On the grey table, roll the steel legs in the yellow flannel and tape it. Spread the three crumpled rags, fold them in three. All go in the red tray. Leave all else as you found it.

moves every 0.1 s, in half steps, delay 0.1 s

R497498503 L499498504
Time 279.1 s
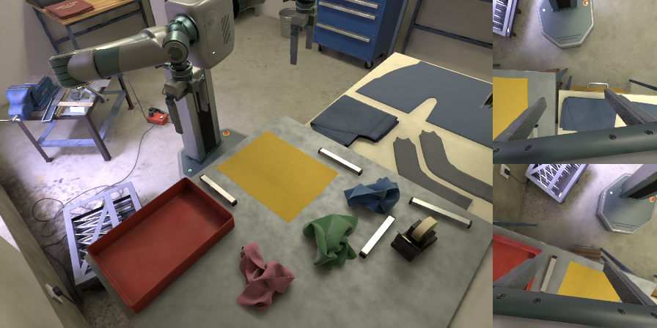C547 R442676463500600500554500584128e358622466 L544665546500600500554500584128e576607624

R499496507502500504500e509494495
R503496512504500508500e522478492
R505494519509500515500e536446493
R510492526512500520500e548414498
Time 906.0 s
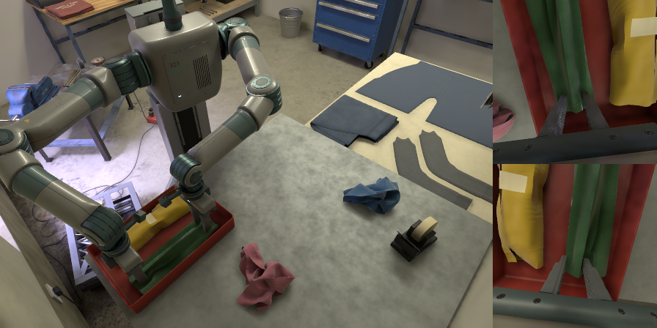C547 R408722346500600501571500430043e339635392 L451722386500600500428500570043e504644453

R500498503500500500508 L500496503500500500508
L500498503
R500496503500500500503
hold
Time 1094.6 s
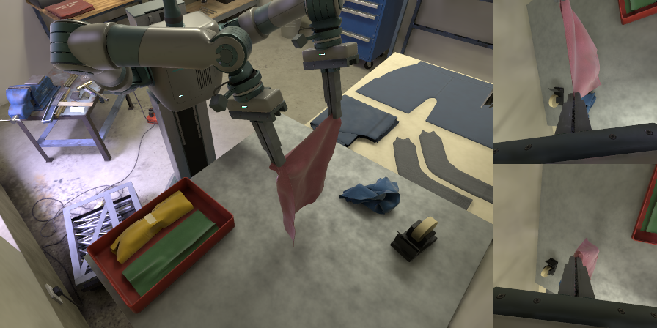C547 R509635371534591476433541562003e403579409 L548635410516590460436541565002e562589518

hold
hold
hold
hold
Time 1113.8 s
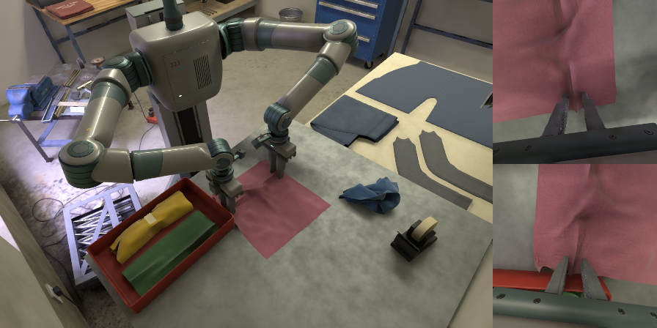C547 R471725402500600500566500425028e389641384 L514725441500600500434500575028e567626498

hold
R499504502500500500495 L499504502499500502494
hold
hold
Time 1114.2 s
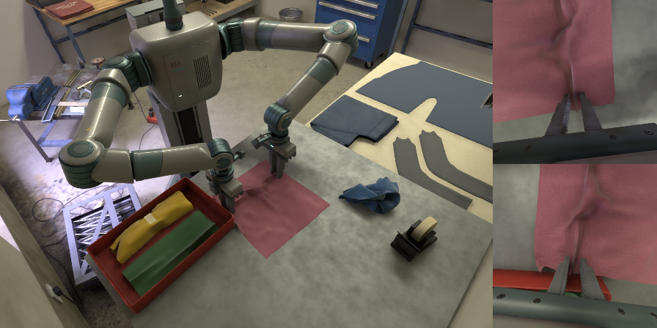C547 R471725402500600500566500425023e389641384 L514725441500600500434500575022e567626498

R499506502
R499506502500500500493 L499506502498500499494
hold
R499504502
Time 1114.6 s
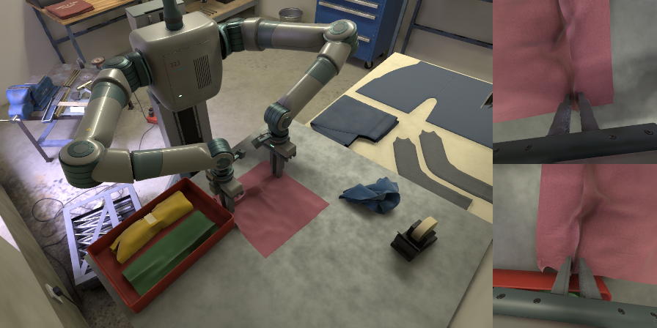C547 R471725402500600500566500425016e389641384 L514725441500600500434500575016e568626499

L500504503500500500500
R499506502500500500494 L500504503500500500495
hold
hold
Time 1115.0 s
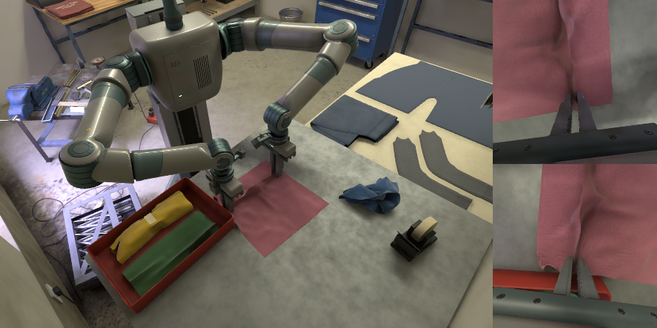C547 R471725402500600499566499425011e389641384 L514725441500600500434500575012e567626498

R499504502
R499504502500500500496 L500506500500500500496
hold
R499506502
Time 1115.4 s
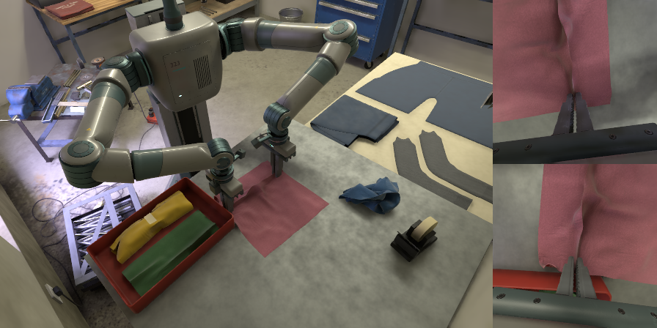C547 R471725402500600499566499425006e389641384 L514725441500600500434500575006e567626498

hold
L500504503500500500495
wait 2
R499504502 L500506503
hold
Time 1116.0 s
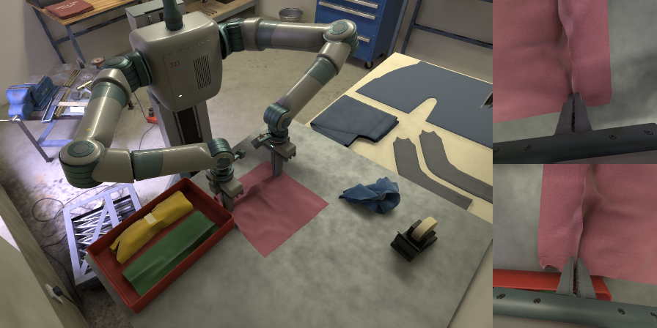C547 R471725402500600499566499425006e389641384 L514725441500600500434500575002e567626498

hold
L500504503
R499506502
hold
L499506502
hold
R499504502
hold
R499506502
L500504503
hold
hold
R499504502 L500506503
hold
hold
R499506502
hold
L500504503
hold
L500506503
R499504502
hold
hold
R499506502 L500504503
hold
L500506503
hold
R499504502
hold
R499506502 L500504503
hold
L500506503
hold
R499504502
hold
R499506502 L500504503
hold
hold
R499504502 L500506503
hold
R499506502
hold
hold
L500504503
R499504502
L500506503
R499506502
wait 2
R499504502 L500504503
hold
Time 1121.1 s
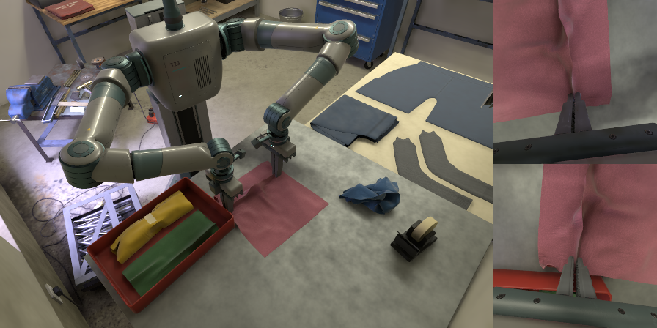C547 R471725402500600499566499425006e389641384 L514725441500600500434500575002e567626498

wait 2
R499502502 L500502503
R500500500503498500500 L500500503
R500496500 L500496503
R500492500503500500495 L502492501499500502500
R500486500 L502486501
R500480500500500500500 L502482501
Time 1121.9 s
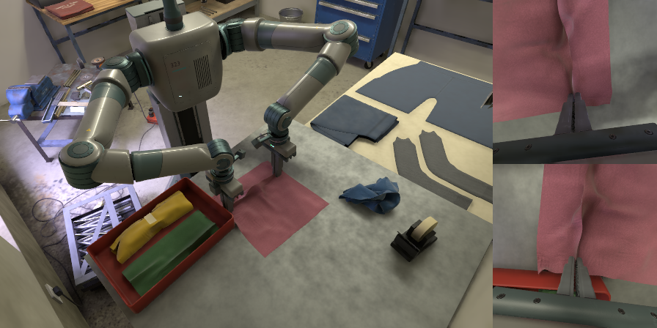C547 R471724402500600501566500425002e389641384 L514724440500600500434500575002e568625499

R501478498 L502478501
R501480498 L502480501
R501486498 L503484500
R500490500
